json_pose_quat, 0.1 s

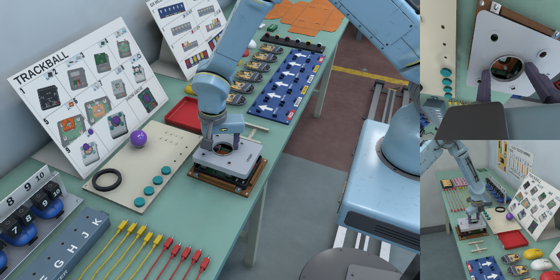R 518 134 77, 0 0 -100, -86 -51 0, 55. Camera 218 753 680, 34 -68 -65, -90 -44 0
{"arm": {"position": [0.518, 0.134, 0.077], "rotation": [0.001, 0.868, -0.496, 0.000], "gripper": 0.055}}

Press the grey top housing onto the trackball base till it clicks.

{"arm": {"position": [0.517, 0.134, 0.075], "rotation": [0.003, 0.868, -0.497, 0.000], "gripper": 0.045}}
